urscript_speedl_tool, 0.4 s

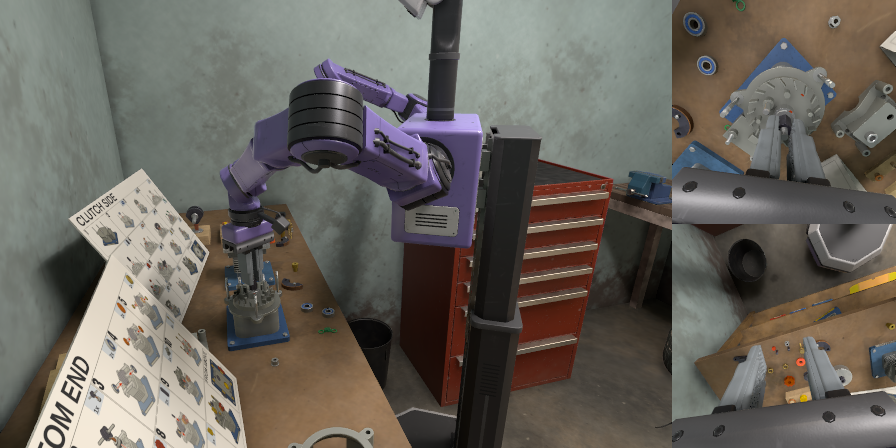R -26 216 1395, 0 100 0, 12 0 -99, 42. L -183 404 792, 0 100 0, -67 0 -74, 13. Base. Camera 534, 0 34 94, 100 1 0

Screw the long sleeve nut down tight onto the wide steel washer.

speedl(in_tool([0.000, 0.000, 0.000, 0.00, 0.00, 0.00]), a=5) # right
rq_move(142) # right
speedl(in_tool([0.000, 0.000, 0.000, 0.00, -0.01, 1.96]), a=5) # left
rq_move(254) # left
set_base([0.000, 0.000, 0.000])
